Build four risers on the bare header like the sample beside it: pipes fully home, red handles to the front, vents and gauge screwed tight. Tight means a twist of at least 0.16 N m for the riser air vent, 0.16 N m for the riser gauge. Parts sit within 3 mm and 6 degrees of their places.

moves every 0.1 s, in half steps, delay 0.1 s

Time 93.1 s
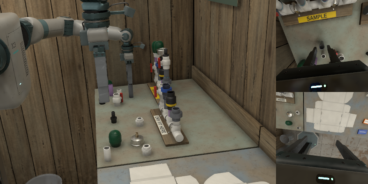C520 R472572449500600500511500401128e420476387 L480644678500600500513500401046e396560681

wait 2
L498518499500500500497
L498538499
L497552498
L497552498501500498500
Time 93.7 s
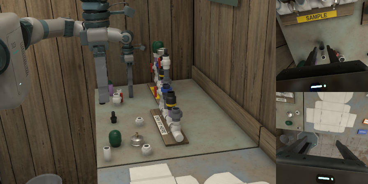C520 R472572449500600500511500401128e420476387 L480648678499600500513500401043e397561681

L498536499
hold
hold
hold
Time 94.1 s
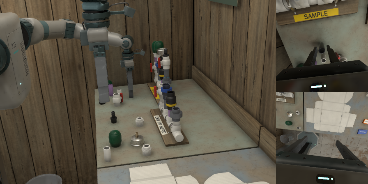C520 R472572449500600500511500401128e420476387 L480654678500600500513500401043e398563680

hold
L499498497500500500460
L499498497500500500460
L497498498500500500474
hold
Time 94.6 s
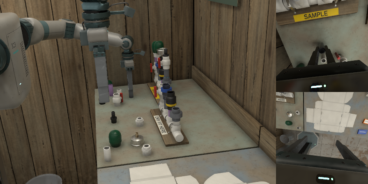C520 R472572449500600500511500401128e420476387 L480654678500600500513500401026e398563680

L499480490
L503450474
L510428439
L518428397e524484495
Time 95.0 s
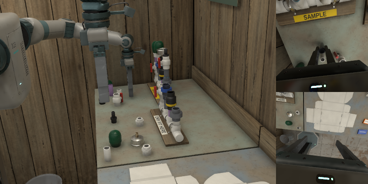C520 R472572449500600500511500401128e420476387 L480651676500600500513500401026e397563680

L523438361e544492488
L528446340e561496482
L529450334e574500476
L529452334
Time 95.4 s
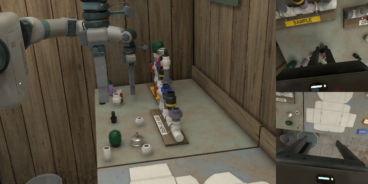C520 R472572449500600500511500401128e420476387 L485640654501600501513501401026e402561679

L527452333
L527452333
L527452333
L527452333e613500436
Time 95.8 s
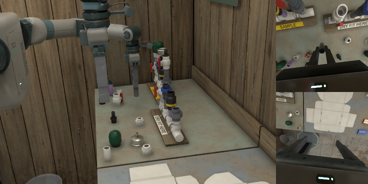C520 R472572449500600500511500401128e420476387 L490633627500600501513501401026e416561674

L529454334e615496428
L531452335e615492421
L537454336e618494409
L546454340e621488394
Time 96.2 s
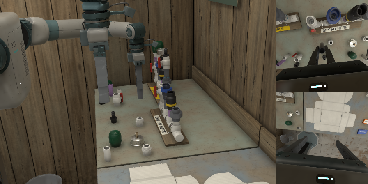C520 R472572449500600500511500401128e420476387 L495625599500600501513501401026e434561663

L562456344
L578456353
L592456361
L605458371
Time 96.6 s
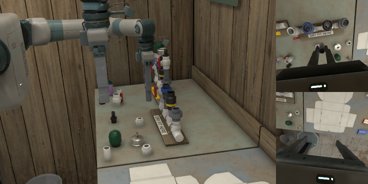C520 R472572449500600500511500401128e420476387 L506618574500600501513501401026e454559645

L613464380
L617470385
L598484406
L566504439499500497500
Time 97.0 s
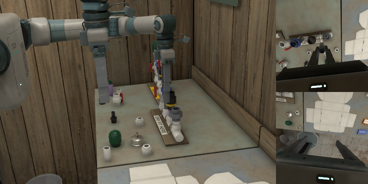C520 R472572448500600500511500401128e420476387 L525613554499600501513501401026e469555621

L534516473e517500454
L513518494
L503510502
L499504502
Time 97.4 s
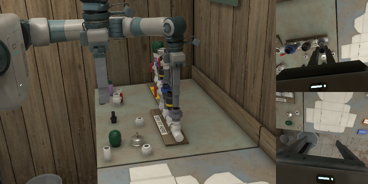C520 R472572448500600500511500401128e419477387 L531615548500600501513501401026e473555610

hold
L497500501
hold
hold
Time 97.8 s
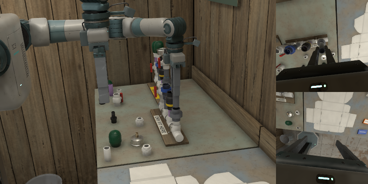C520 R472572448500600500511500401128e419477387 L531615548500600500513500401026e473555610

hold
hold
L496498502
L496498507
hold
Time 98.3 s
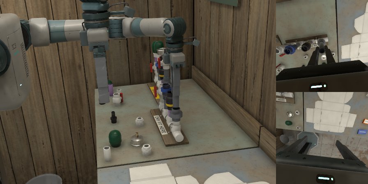C520 R472572448500600500511500401128e419477387 L531615548500600500513500401026e473555611

hold
hold
hold
L497500501
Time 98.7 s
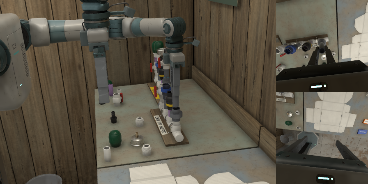C520 R472572448500600500511500401128e419477387 L531615549500600500513500401025e473555611

L497504501
L499510502
L498518503
L498526503
L496532502
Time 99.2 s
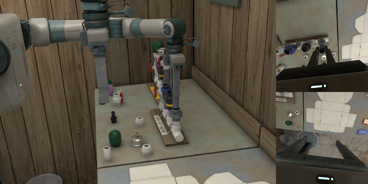C520 R472572448500600500511500401128e419477387 L531617549500600500513500401025e473556611

L496534502
L496524502
hold
L498504503
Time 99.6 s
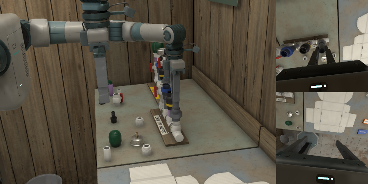C520 R472572448500600500511500401128e419477387 L531622549500600500513500401026e473559611

hold
hold
L499502502500500500518
L499500502
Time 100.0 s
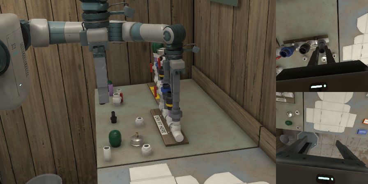C520 R472572448500600500511500401128e419477387 L531622549500600500513500401025e473559611

L497498501
L497492501
L496486502
L496480502
